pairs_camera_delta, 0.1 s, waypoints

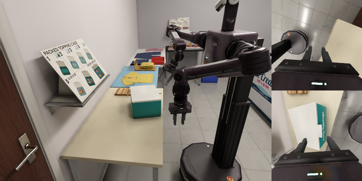R 224 -87 1284, -45 82 34, 89 38 26, 70. L 242 179 911, 5 90 43, -100 8 -4, 34. Base. Camera 736, -5 -90 -43

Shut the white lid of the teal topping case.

done
